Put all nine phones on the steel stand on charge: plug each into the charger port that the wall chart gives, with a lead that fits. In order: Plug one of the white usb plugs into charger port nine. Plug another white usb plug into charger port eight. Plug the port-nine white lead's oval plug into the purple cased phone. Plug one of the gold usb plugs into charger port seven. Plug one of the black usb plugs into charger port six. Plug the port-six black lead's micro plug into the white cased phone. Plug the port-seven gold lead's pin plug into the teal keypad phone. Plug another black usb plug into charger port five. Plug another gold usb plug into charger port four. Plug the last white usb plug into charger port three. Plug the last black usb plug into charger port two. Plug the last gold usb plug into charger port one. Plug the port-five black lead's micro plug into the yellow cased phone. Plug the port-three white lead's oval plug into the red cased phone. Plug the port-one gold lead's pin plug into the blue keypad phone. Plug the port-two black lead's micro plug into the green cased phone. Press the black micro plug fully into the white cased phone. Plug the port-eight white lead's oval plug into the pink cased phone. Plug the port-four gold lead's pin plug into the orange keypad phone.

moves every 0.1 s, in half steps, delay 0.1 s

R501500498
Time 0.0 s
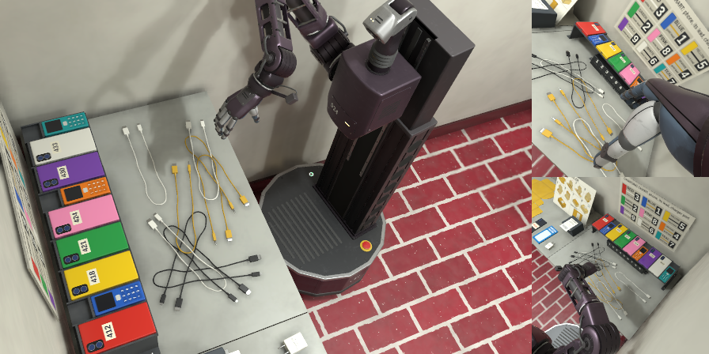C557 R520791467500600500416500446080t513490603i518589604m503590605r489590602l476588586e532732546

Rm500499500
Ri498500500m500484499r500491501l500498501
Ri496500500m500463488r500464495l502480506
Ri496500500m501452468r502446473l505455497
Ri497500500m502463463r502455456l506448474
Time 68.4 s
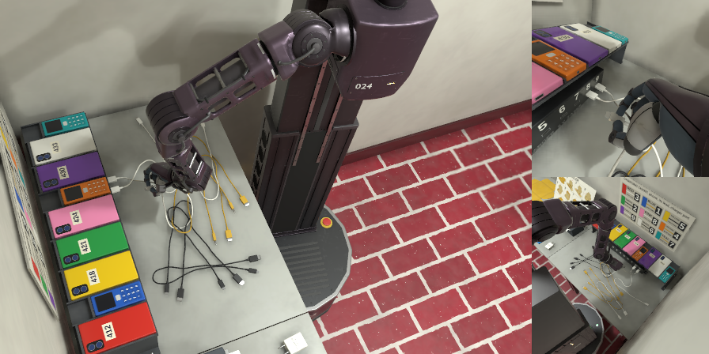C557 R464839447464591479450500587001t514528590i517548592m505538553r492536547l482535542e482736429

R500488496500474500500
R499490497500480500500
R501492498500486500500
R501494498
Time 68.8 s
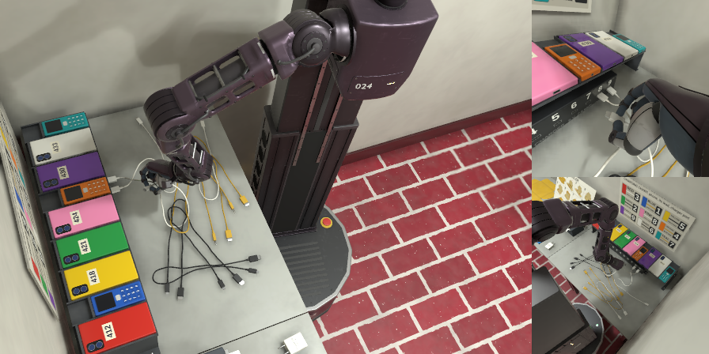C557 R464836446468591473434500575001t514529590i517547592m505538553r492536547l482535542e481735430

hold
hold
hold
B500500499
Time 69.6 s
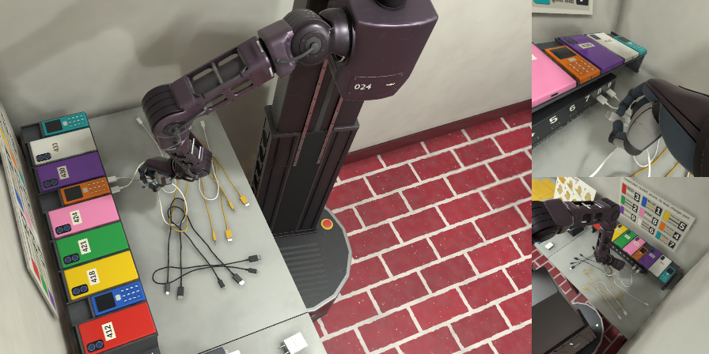C557 R463835448468591472435500576001t514529590i517547592m505538553r492536547l482535542e479734432

B519492437
B519492434
B518492436
B516493445
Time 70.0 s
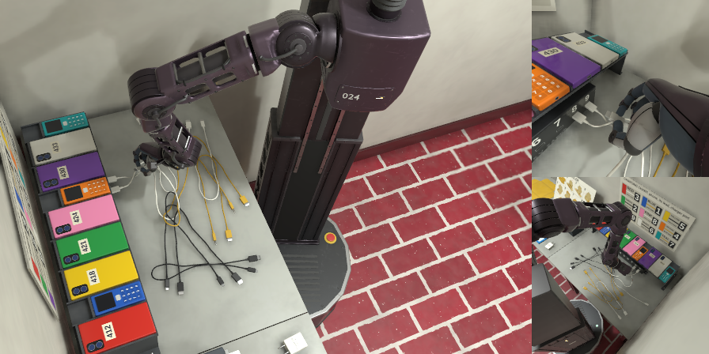C557 R456836462463591479449500586001t514529590i517547592m505538553r492536547l482535542e470734443

B513495458
B508497474
B502499490
hold
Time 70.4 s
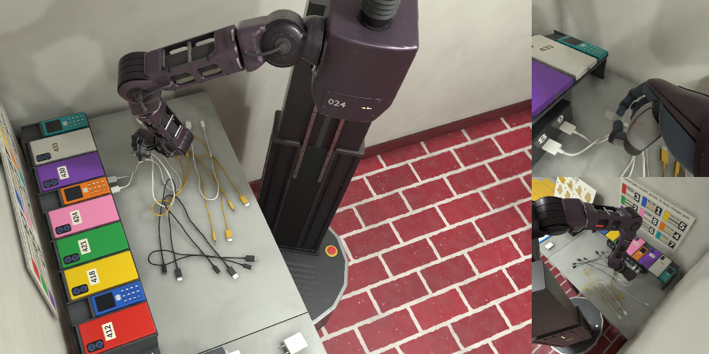C557 R453836472461591484461500592001t514528590i517547592m505538553r492536547l482535542e464734452

hold
hold
hold
hold
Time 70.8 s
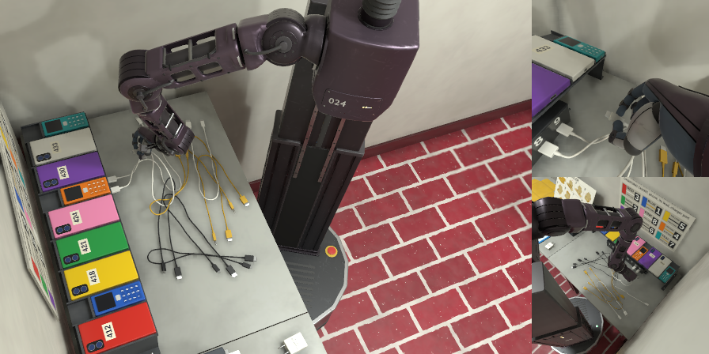C557 R453836473461591484461500592001t514528590i517548593m505538553r492536547l482535542e464734453

hold
hold
R492500494502502492500
R481502489505504484500
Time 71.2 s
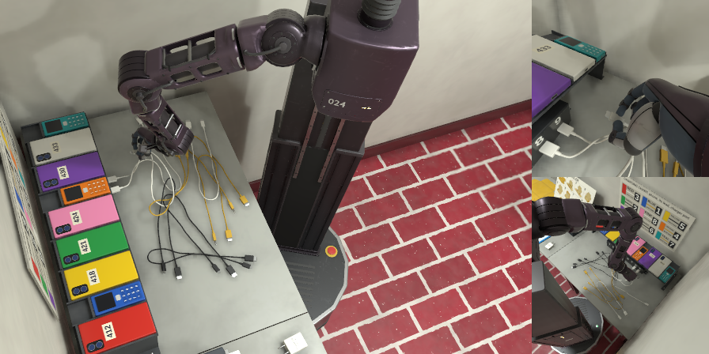C557 R453836473461591484461500592001t514528590i517548593m505538553r492536547l482535542e464734452

R469504484509506476500
R463504482511508473500
R459504478512508469500
R457502476510508468500
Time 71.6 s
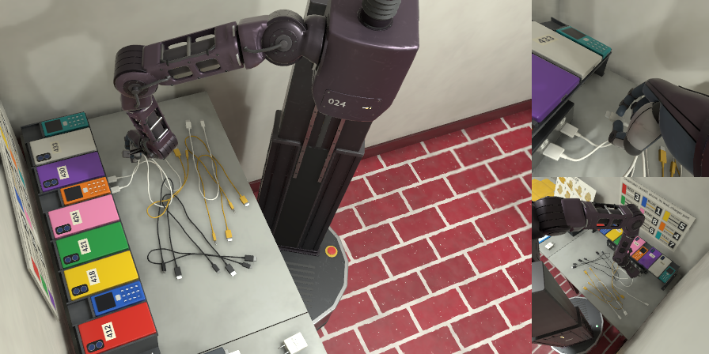C557 R448837470474596491465500594001t514528590i517548593m505538553r492536547l482535542e462730452

R463500478507506476500
R477502485503502486500e504502468
R488500491e506500458
R494496494
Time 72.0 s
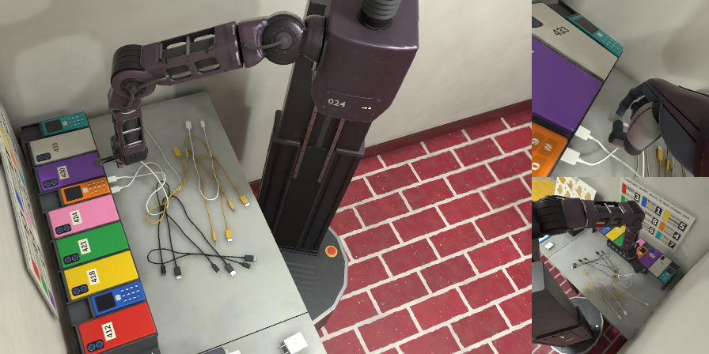C557 R441838467491600496470501595001t514529590i517548593m505538553r492536547l482535542e462729449

R500496500502500500500
R502498502
hold
hold
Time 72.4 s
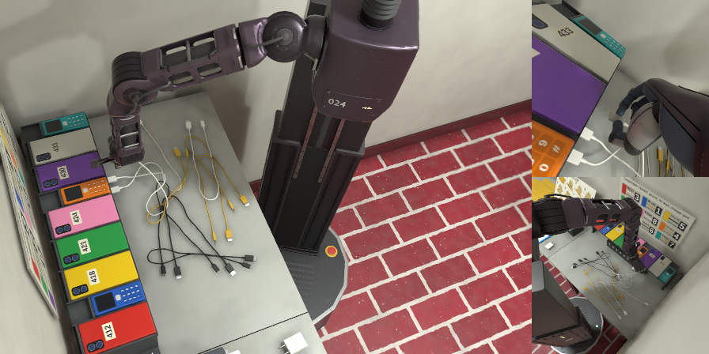C557 R440837466492600497469501595001t514528590i517548593m505538553r492536547l482535542e462728446

hold
hold
R504498500
hold
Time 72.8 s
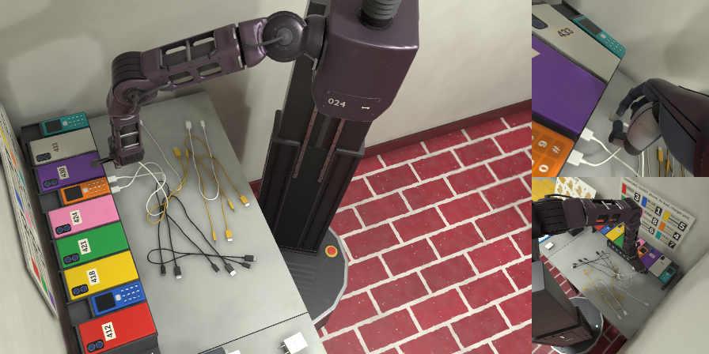C557 R440837466492600497469500595001t514528590i517548593m505538553r492536547l482535542e462728446

hold
hold
R517500511498504508500
R529506526495508516500e501510514
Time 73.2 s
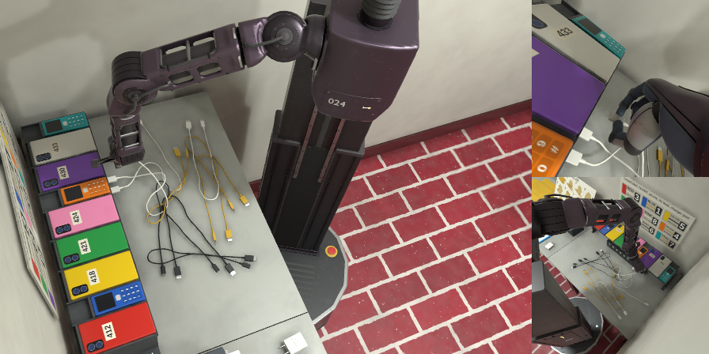C557 R440837466492600497469500595001t514528590i517548593m505538553r492536547l482535542e462728446

R528522546495512524500e509534523
R515540561494514530500e521558527
R502556566494514530500e537578524
R495566564495514528500
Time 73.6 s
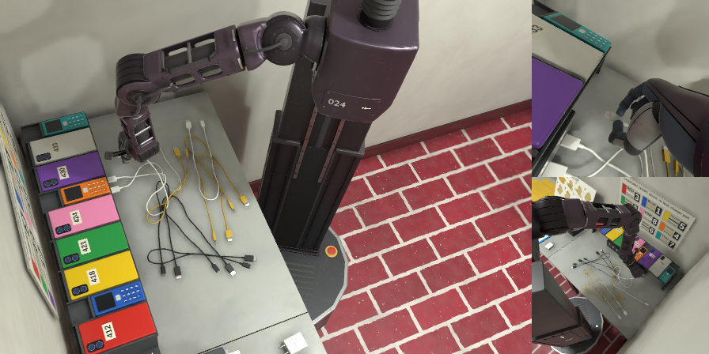C557 R443842474476597495476500597001t514529590i517548593m505538553r492536547l482535542e464735449

R491564548495512524500
R492558532495510518500
R495546518497506510500
R497536510
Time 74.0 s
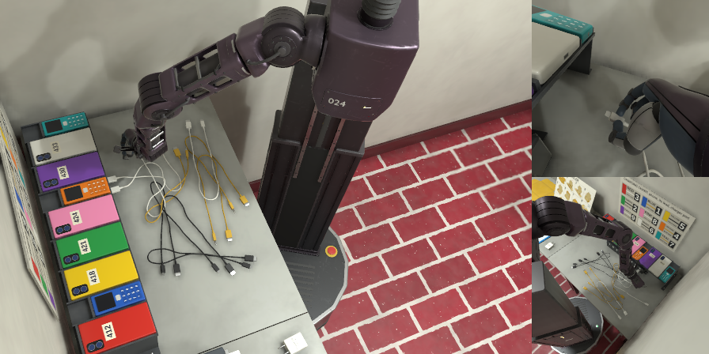C557 R441855485460591494485500599001t514529590i517547593m505538553r492536547l482535542e475752453

R500524504
R502514500
R502506498
hold
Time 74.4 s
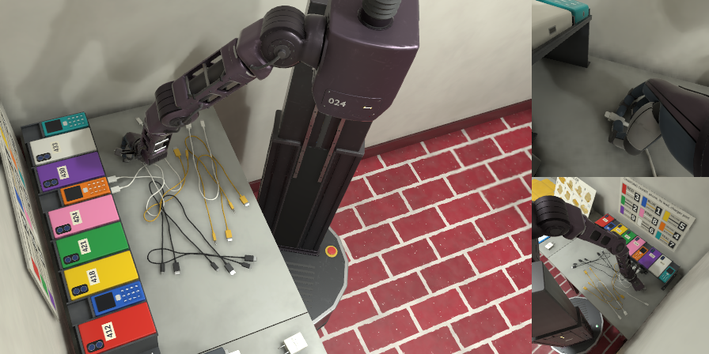C557 R440861487458591494486500599001t514529590i517548593m505538553r492536547l482535542e483760456

hold
Rt501510496i500489493
Rt501503499i500496498
Rt500499500i499501500
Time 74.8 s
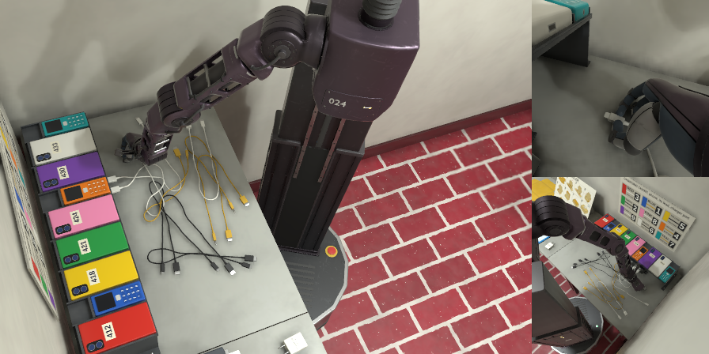C557 R440861487458591494486500599001t514529590i518547593m505538553r492536547l482535542e483760456

Rt500497499i497504500
Rt500494501i499506500
Rt499491500i498511499m500499504r500498502l500499503
R502498500t500495500i498508499m500498506r500498505l500499502
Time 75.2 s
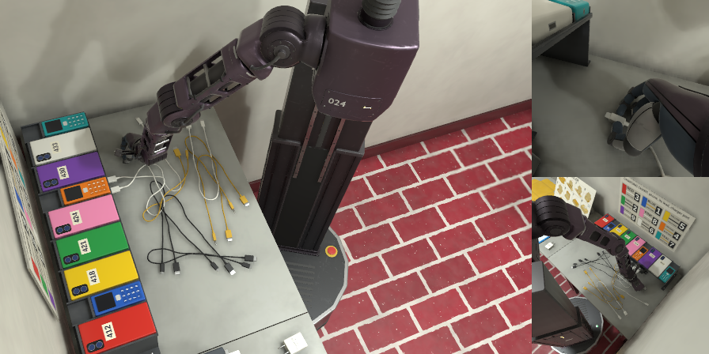C557 R440861487458591494486500599006t514525590i517550593m505538553r492536547l482535542e483760456

Rt500499499i498504499m500499506r500499504l501498505
Rt500501500i498500500m500500505r500500503l500499502
Rm500501504r500500502l501498503
R502494498l500499502
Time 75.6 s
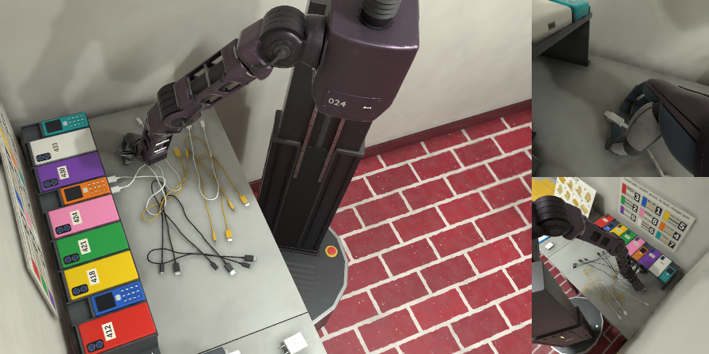C557 R440862487458591494486500599013t514521590i515558592m505536559r492534551l482533547e484760456

R506472500r500500502
R512446503l500500502e437436489
R526430503r500500502e428422496
R538434502
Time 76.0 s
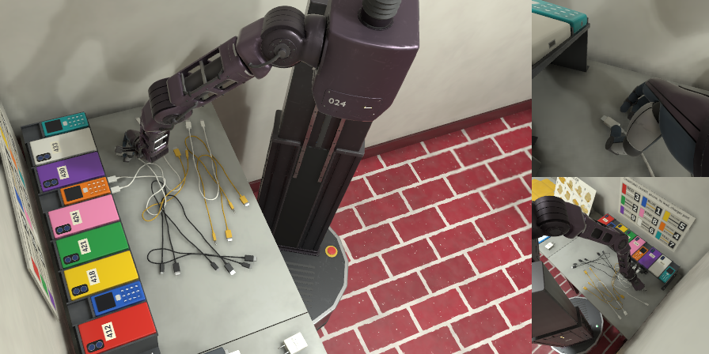C557 R441856487458591494486500599013t514521591i514558592m505537562r492534554l482532549e477754455

R540446502
R534462504r500500501
R520482501
hold
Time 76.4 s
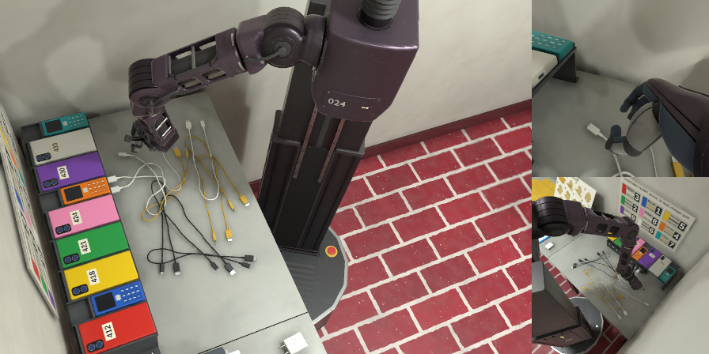C557 R448845488458591494486500599013t514521591i514558592m505537562r492534555l482532550e468742455

R502498498
hold
hold
R488508497500506500500t500502499i500497499
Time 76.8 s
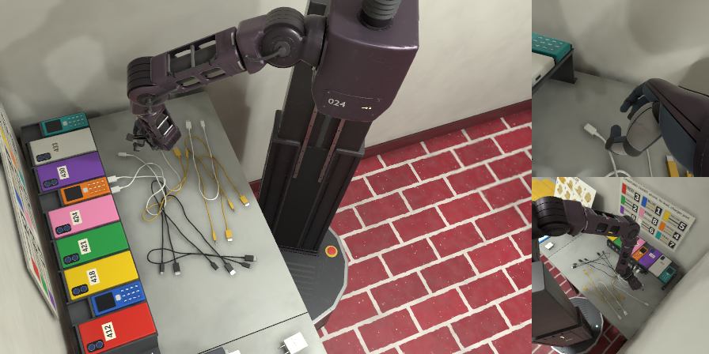C557 R449845488458591494486500599013t514521591i514558592m505537562r492534555l482532550e468741455

R472520495500512502500t501506498i501493497m500500499r500500498l500501499
R464538492502518502500t501503499i501497499m500499500r500499500l500501500
R466550492502522500500t501507498i501494498m500500498r500500498l500501499
R476552493500518500500t500499501i500500501m500500501r500500501l500500501
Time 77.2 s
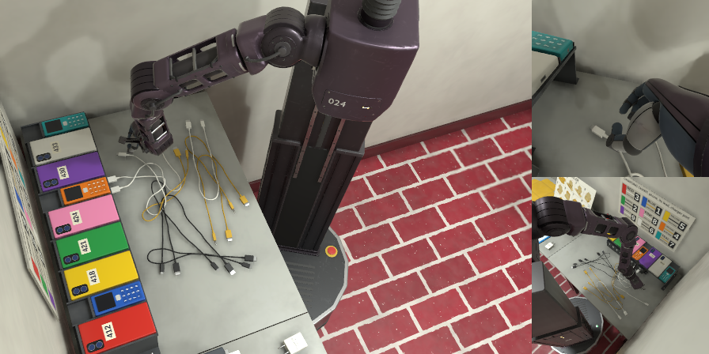C557 R444849487457590498494500600007t515525589i515553590m505537562r492534554l482533549e470746454

R488546493498512500500i499502501
R496536496
R500526498500502500500
R502518500
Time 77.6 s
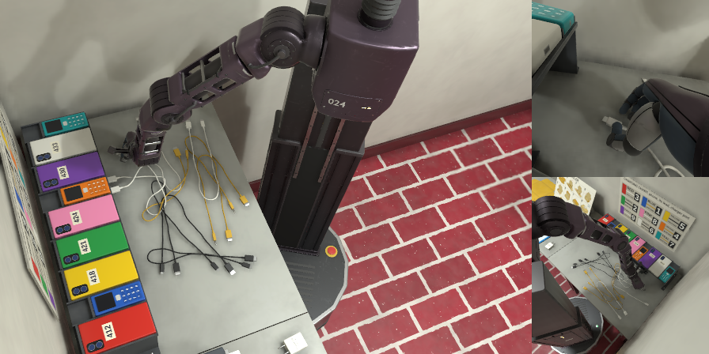C557 R440859486458591501503500600008t515525590i515554591m505537562r492534555l482533550e480758456

R502510500
R502504500
hold
hold
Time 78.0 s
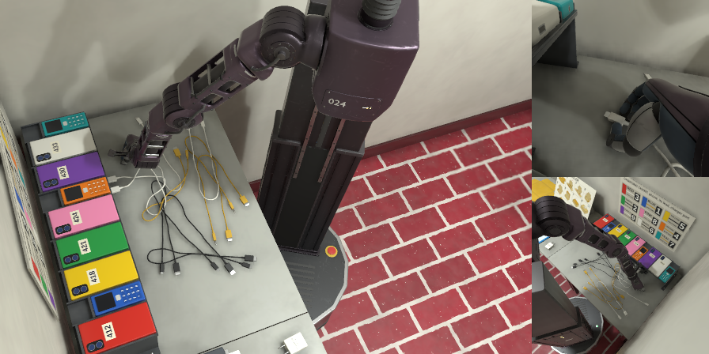C557 R440862487458591501503500600008t515524590i515555591m505537562r492534555l482533550e486762457

Rt500499501i500501501
hold
Rt500504501i501496501
hold
Ri500495500
Rt499503500i500495500
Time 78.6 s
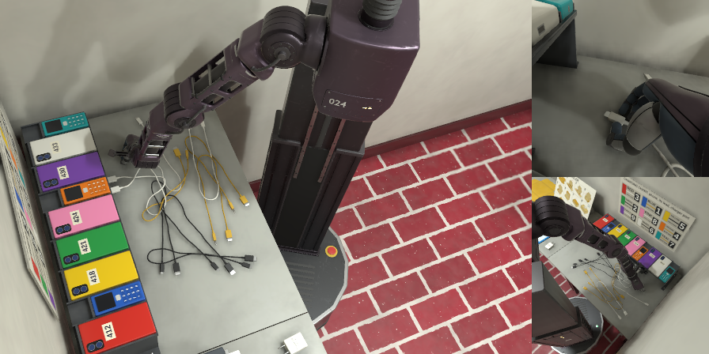C557 R440862487458591501503500600005t515526591i515552592m505537562r492534555l482533550e486763457

Ri500495500
Rt499499499i500498499
Rt500504497i501495496m500500498r500500498l501500499
Rt501509495i502491494m500500497l501500498
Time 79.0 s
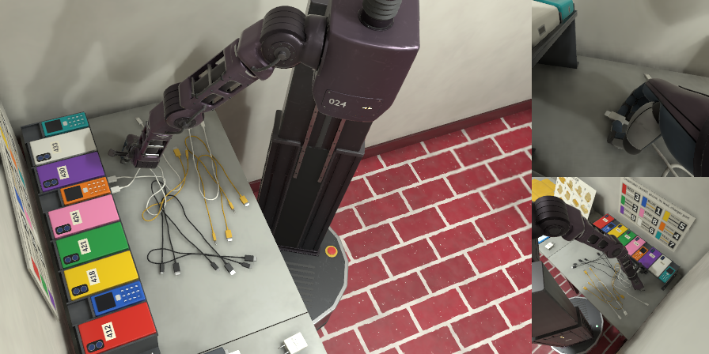C557 R440862487458591501503500600002t515527591i515549592m505537562r492534555l482533550e486762457

R504496498t501511495i502490494r500500497
R504486498t501508497i502492496m500500497l501500498
R502476498t500504499i501495498m500500497r500500498l500500498
R500466498r500500498l500500498
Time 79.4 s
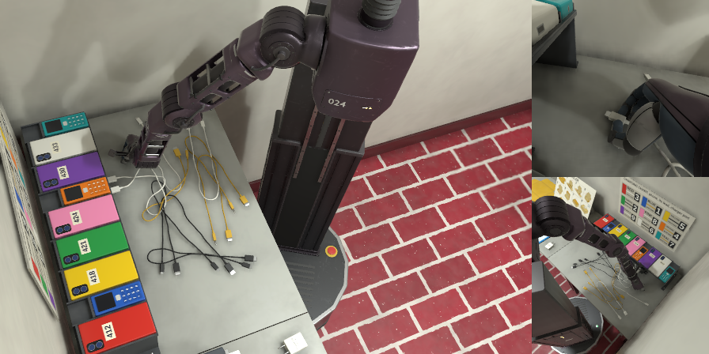C557 R440861487458591501503500600001t515528589i516548591m505537559r492534553l483533548e484761457

R502454500m500500497r500500498l500500498
R504442500t501505498i501494497r500500498l500500498
R504440500m500500498r500500498
R502442500t501506497i501493496m500500498r499500498l500501498e458438494
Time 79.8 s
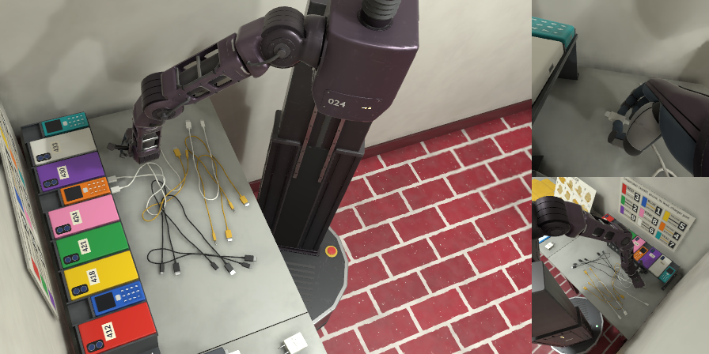C557 R440853487458591501503500600001t515528590i516548591m505537556r492534550l482533546e473750454

R502456500t501508497i501492496
R502476498t500509496i501491495m500501498r500501498
Rt500508497i501492496r500501499l500501499
Rt500504498i501495497r500501499
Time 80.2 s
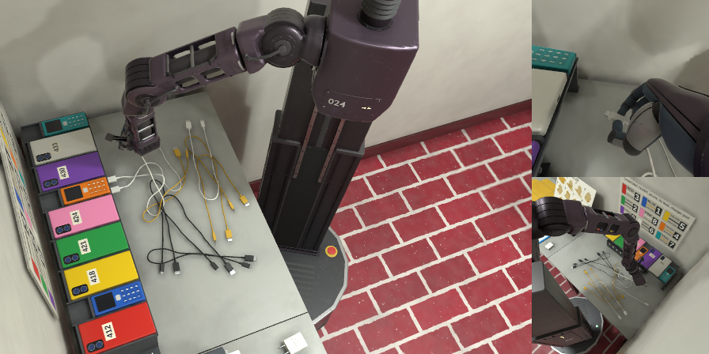C557 R440844487458591501503500600001t515528590i515548591m505537554r491534548l482534544e467740454

Rr500501499
hold
Rr500501499
hold
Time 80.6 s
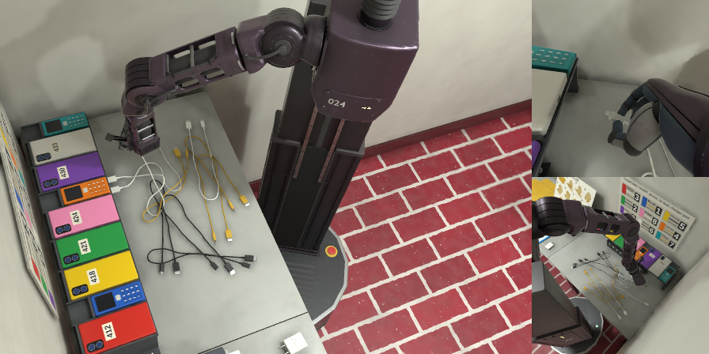C557 R440844486458591501503500600002t515528590i515547591m505538553r492535547l482535543e467740454

R500500500
hold
hold
hold
R505478488500494500500
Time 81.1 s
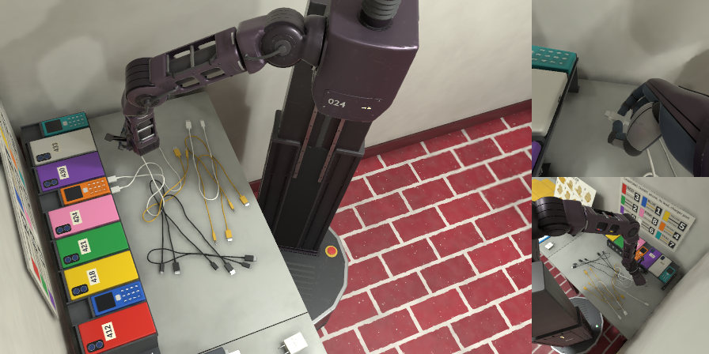C557 R440844487458591501503500600002t515528590i515547591m505538553r492536547l482535543e467740454

R507460474500484500500
R512460459500474502500
R517470449500468502500t500506498i501494497
R515484443500464500500t500507497i501493496
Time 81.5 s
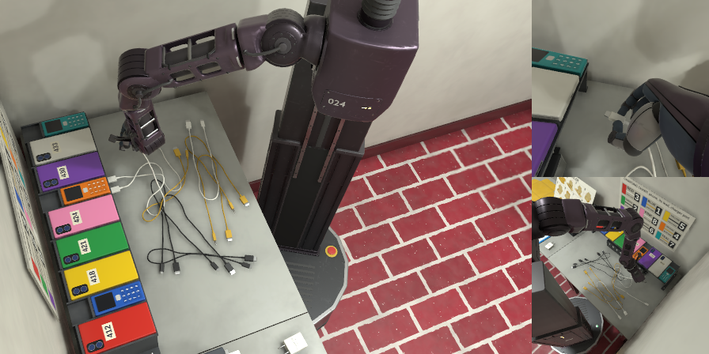C557 R442838481458590496490500600002t515528590i515547591m505538553r492536547l482535543e464734454

R507494442500464500500t501509496i502492495
R495504448500468500500t501510496i502491495
R484510455500472500500t501506498i501494497
R476510465500480500500t501504499i500495498e504510500
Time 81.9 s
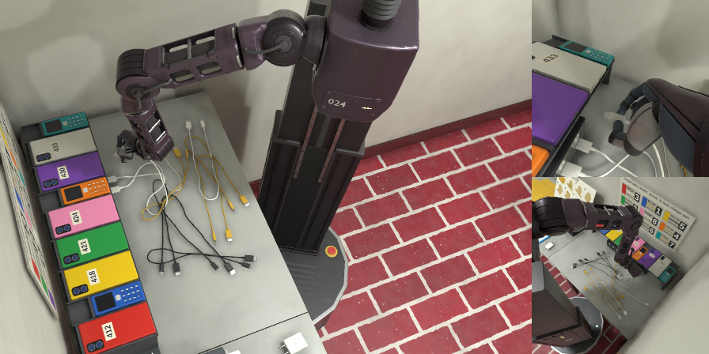C557 R442837469460591486467500594002t514528590i517548591m505538553r492536547l482535543e463733452

R475508475
R485502489500496500500t501504498i501495497
R496500496
hold
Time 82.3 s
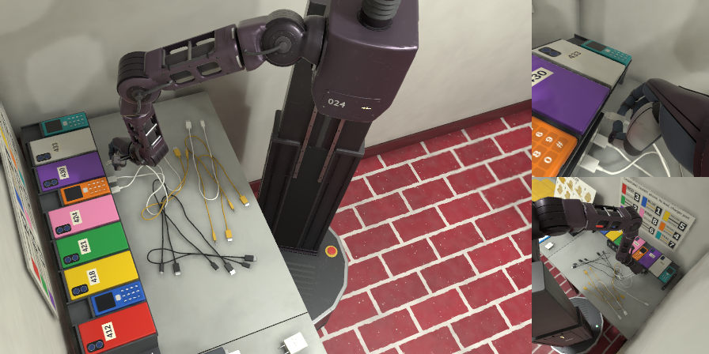C557 R438839465461591483460500592002t514528590i516548591m505538553r492536547l482535543e464734451

hold
R500498500494508500500
R498496498490514497500
R498496498492514498500
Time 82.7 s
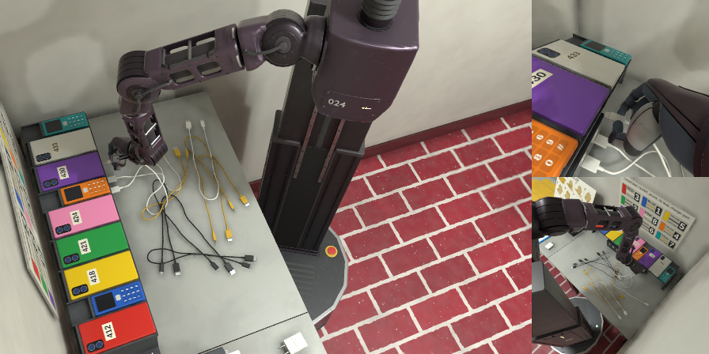C557 R437838465461590482463502593002t514528590i516547591m505538553r492536547l482535543e464734452

R498498498494508498500
hold
R500498500500502500500
hold
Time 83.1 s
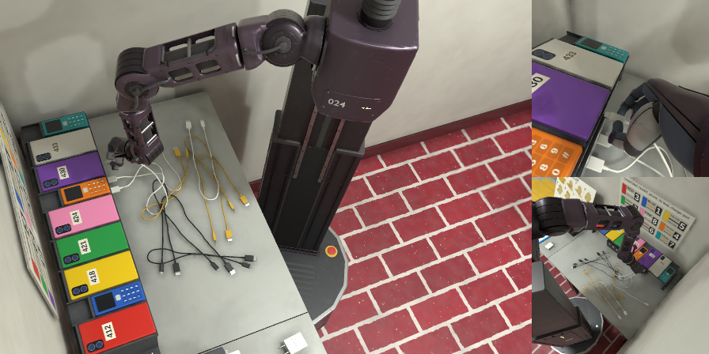C557 R437838465461590481468506595002t514528590i516547591m505538553r492536547l482535543e463732452

hold
R502500496
R500500494500498500500
R496498494
